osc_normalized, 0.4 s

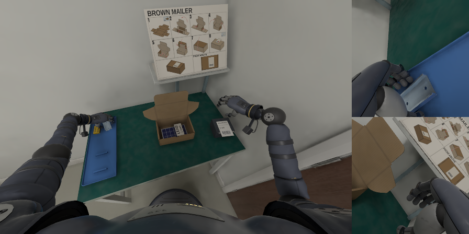R 544 -256 996, 46 16 -87, 63 63 45, 50, tips 15 14 125, 21 79 126, 4 79 125, -12 80 122, -28 82 109. L 601 497 770, 24 14 -96, -56 83 -2, 59, tips 15 -10 124, 21 -84 125, 4 -84 126, -13 -84 122, -27 -86 109. Base. Head 0 52. Camera 125 0 1469, 62 0 -79, 0 -100 0

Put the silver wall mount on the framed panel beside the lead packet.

[0.000, 0.000, 0.000, 0.000, 0.000, 0.000, -0.04, 0.000, 0.000, 0.000, 0.000, 0.000, 0.000, 0.000, 0.000, 0.000, 0.000, 0.000, 0.000, 0.000, 0.000, 0.000, 0.003, -0.001, -0.001, 0.000, 0.000, 0.000, 0.04, 0.000, -0.040, 0.000, -0.002, 0.042, 0.000, 0.000, 0.057, 0.001, 0.000, 0.049, 0.000, -0.005, 0.046, 0.001, 0.000, 0.000, 0.000, 0.000, 0.000]
